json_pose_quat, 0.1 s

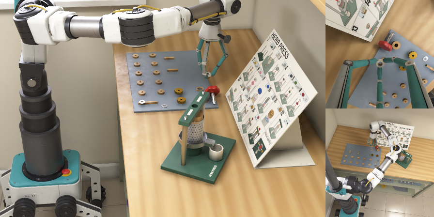R 651 -177 79, 0 0 -100, -100 -2 0, 20, tips 0 -15 199, 15 9 199, -15 9 199. Base. Camera 272 -1814 1025, 11 83 -55, 99 -12 2
{"arm": {"position": [0.651, -0.177, 0.079], "rotation": [0.000, -0.714, 0.700, -0.001], "gripper": 0.020, "thumb": [0.000, -0.015, 0.199], "index": [0.015, 0.009, 0.199], "middle": [-0.015, 0.009, 0.199]}, "base": [0.000, 0.000, 0.000]}

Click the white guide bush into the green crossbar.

{"arm": {"position": [0.633, -0.232, 0.117], "rotation": [0.000, -0.683, 0.730, 0.000], "gripper": 0.006, "thumb": [0.000, -0.003, 0.195], "index": [-0.002, -0.001, 0.193], "middle": [0.001, -0.002, 0.193]}}
